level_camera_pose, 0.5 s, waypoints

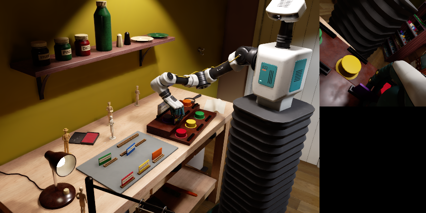R 114 719 1411, 5 100 -4, 89 -6 -46, 17, tips 15 31 125, 24 63 126, 6 63 125, -10 41 63, -22 40 57. Base. Camera 1684, 1 42 91, 100 -2 0
R528680603505600496589494454017t500500500i500500500m500500500r500500500l500500500 B500500500

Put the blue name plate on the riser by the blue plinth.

R526673599505600496582494443017r500499502l501500502
